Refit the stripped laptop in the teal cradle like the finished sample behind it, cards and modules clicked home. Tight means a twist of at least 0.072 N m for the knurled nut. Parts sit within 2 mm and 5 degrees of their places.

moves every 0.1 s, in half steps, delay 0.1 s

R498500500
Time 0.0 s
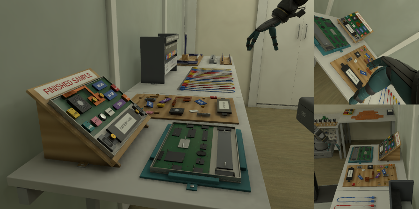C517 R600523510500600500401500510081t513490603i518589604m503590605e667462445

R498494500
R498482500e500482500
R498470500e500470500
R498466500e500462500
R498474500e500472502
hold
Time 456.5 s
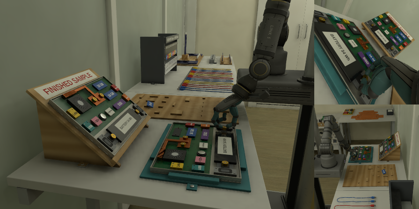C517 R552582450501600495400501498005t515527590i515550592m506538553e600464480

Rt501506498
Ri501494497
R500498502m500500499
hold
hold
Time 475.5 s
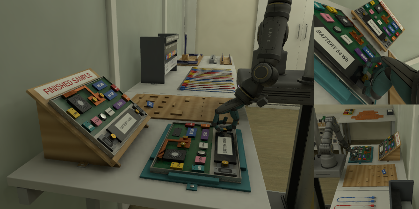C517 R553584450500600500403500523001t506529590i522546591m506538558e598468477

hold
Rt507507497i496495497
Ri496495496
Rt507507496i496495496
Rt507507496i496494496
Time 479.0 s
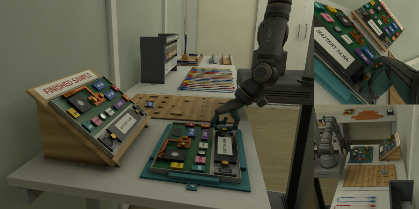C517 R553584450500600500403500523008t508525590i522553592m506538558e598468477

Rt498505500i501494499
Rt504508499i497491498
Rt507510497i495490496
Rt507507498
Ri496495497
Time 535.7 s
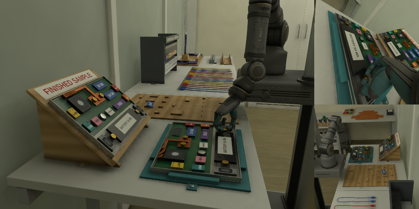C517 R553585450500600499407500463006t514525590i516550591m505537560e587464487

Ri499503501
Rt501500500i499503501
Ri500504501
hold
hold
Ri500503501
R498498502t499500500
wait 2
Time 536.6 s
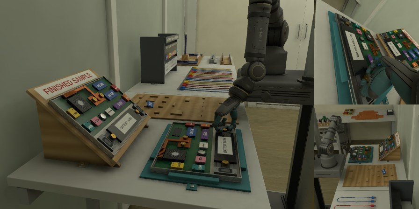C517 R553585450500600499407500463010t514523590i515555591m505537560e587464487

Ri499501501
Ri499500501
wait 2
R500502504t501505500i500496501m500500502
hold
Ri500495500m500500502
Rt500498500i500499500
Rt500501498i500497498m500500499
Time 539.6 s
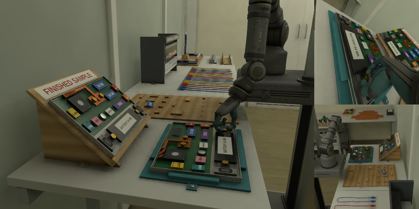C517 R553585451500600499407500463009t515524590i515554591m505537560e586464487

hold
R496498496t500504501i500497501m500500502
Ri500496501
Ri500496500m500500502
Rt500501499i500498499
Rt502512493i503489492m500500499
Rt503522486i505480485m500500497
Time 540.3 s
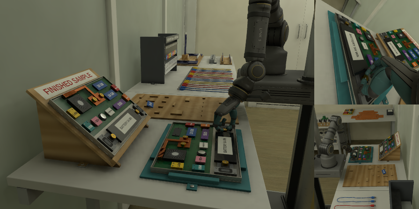C517 R553585450500600499407500463005t514526590i515550591m505536562e586464487

Rt504527481i505477481
Ri503477481m500500497
Rt504528479i505475479m500500497
Rt504527480i505476480
R498500500500502500500t504524483i505478483m500500497
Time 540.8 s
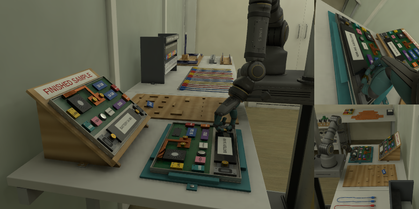C517 R553585450500600499407500463003t514527591i516550592m505536557e587464487

R498500500500514500500t503520486i504481486
R498500500500530500500t502518489i503483489m500500498
R498500502500542500500t503516490i503485490m500500498
R498500502500548500500t503514491i503486491m500501498
R498500502500552500500t503513492i502487492
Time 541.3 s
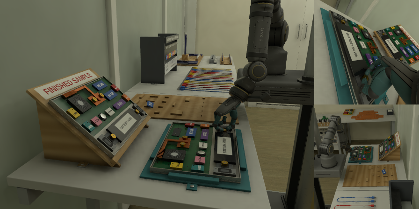C517 R553585450500600499403500477003t513527591i515550592m505537554e588465485

R498500502500552500500t504513493i503488493m500501499
R500500502500552500500
R500500502500552500500t504516491i502486491
R500500504500552500500t505518490i503485490
R500500504500552500500t505519489i503484489
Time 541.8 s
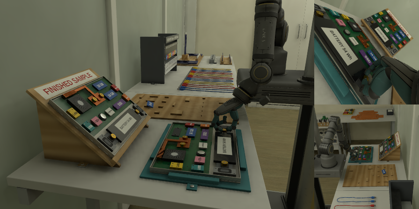C517 R552585450500600499401500510004t512527591i516549592m505538553e589467482

R500500502500552500500
R500500502500550500500t506519489
R500500502500542498500
R500500502500532498500
R500500502500524500500
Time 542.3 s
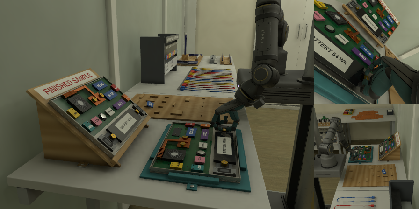C517 R552585450500600499409500541004t511527591i516549592m505538553e587470480

R500500502500520500500
R500500504500518500500t508518489i502485490
R500500504500518500500
R500500504500518500500
R500500502500518500500
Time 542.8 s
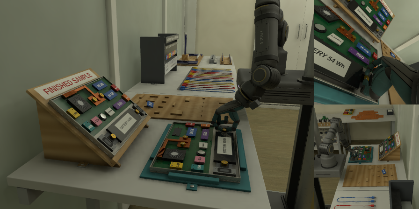C517 R553585450500600500415500552004t510527590i516549592m505538553e586471479

R498500502500518500500t509518490i502485491
R498500502500518500500
R498500502500518500500
R498500502500520500500
R500500502500528500500t510517490i502486491
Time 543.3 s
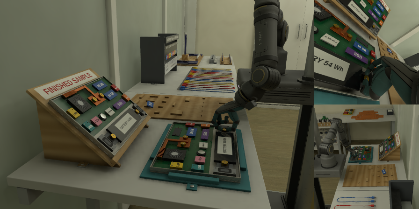C517 R553585450500600500421500561004t510527591i516549592m505538553e585473479

R500500504500536500500
R500500504500530500500i502487492
R500500504500520500500t506515491
hold
Rt504516492i503486492
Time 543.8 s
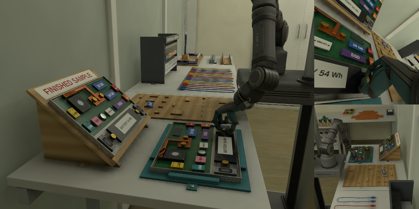C517 R552585450499600500433500574000t519532588i515547591m505538553e584475478

Rt497506499
Rt495494505i499503501m500499507
R500498502
R500500502i500502501
Rt495493503
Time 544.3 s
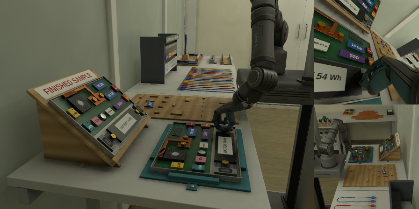C517 R552585450500600500434500575000t518536588i515548592m505536559e584475478

Rt494492504m500500502
Rt494491504
Rt494491505m500500502
Rt494490505m500500502
Rt493488505i499501500
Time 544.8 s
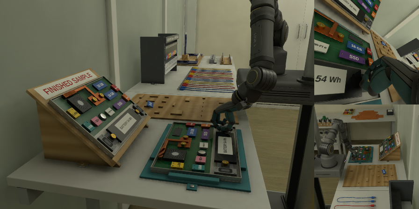C517 R551584450499600500434500575000t517534589i516548592m505536562e584475478

Rt493481504i499507500
Rt492478504
Rt492478503
Rt495487501
Rt499494499
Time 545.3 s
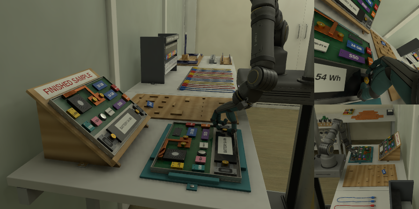C517 R552584450500600500434500575018t510515591i515555592m505536562e584475478

Rt500498499
R502502500500494500500t501500500
R504500500500488500500t503502500
R504498500500474500500t504504499
R502498500500458500500t503505498
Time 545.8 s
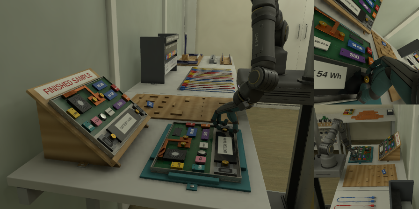C517 R553585450500600500430500572017t512516590i515555592m505536562e585474478

R502498502498438500500t502504499
R502498502498422500500t501504500
R502498502500410500500t501503501
R500498502500402500500t500503501
R502498502500400500500t500501501
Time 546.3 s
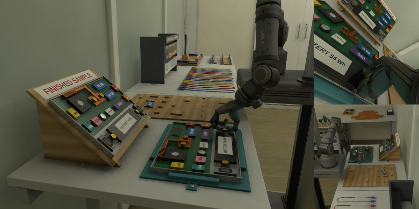C517 R552585450499600500405499530011t515522590i515555592m505536562e589469480

R504500504500402498500
R507500505500410498500
R507502505502422498500
R505500506500440498500
R502500504500456498500e474494523
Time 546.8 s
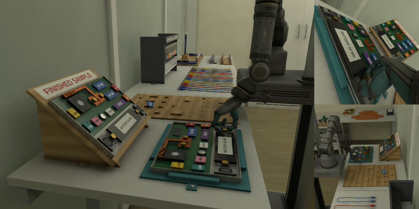C517 R553585450500600500403500474011t514523590i515555592m505536563e590464484

R500498502500474500500
R500498502500486500500
Ri500501499
hold
hold
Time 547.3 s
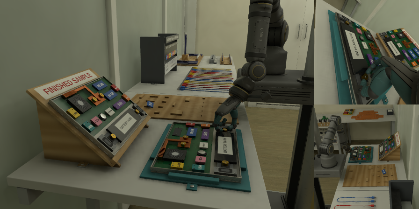C517 R553585451500600500407500463011t514523590i515556591m505536562e587464487

hold
R498500498t500504500i500496500
R498500496t500505500
Ri500496500
Ri500496500
Rt500500499i500498499
Rt501512493i502489493m500500498
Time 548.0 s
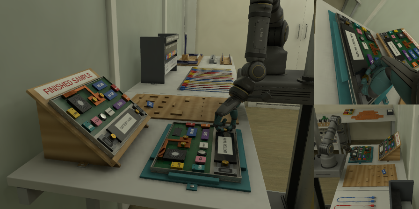C517 R553585450500600500407500463005t514526590i515551591m505536562e587464486

Rt503522486i504481485m500500497
Rt504525484i505478483
Rm500500497
Rt504525482i505477481
R498500500500502500500m500500497
R498500500500514500500
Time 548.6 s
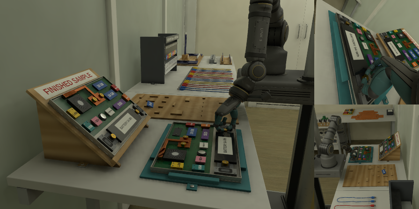C517 R553585450500600500407500463004t514527590i515551591m505537558e587464486

R498500500500530500500t504523484i505478482m500500497
R498500500500542500500
R498500500500548500500t504521485i505480484m500500498
R498500502500542500500t504520486i504481485m500501498
R498500502500532500500t505520487i504482486
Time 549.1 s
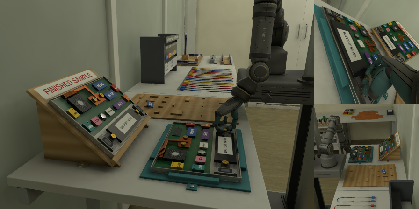C517 R553585450501600500401500485004t511527590i515551591m506537554e590465484

R498500504500524500500t506519488i504482487
R498500504500520500500
R498500504500520500500t507518489i503483488
R498500504500520500500
R498500504500518500500
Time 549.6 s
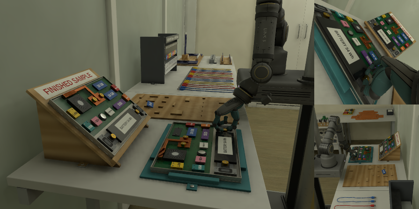C517 R553585450500600500400500499004t510527590i516550591m506538553e590466483

R498500504498518500500
R498500504498518500500t508517489
R498500504500518500500
R498500504500518500500
R498500504500518500500
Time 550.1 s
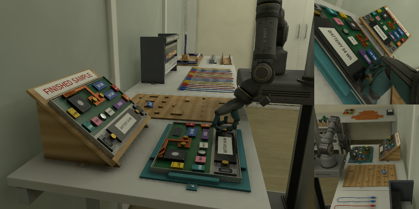C517 R553585450500600500401500511004t510527590i517550591m506538553e589467482

R500498502500496500500
hold
hold
Rt509517489i502484489
hold
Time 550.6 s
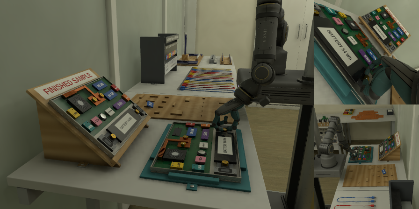C517 R553585450500600500400500509004t511527590i517550591m506538553e590467482

Rt506510495i501491495
Rt500501500i500499500
Rt499499500i500501500
Rt499498500i499502500
R498500502t500497500i500503500
Rt500497500i500503500
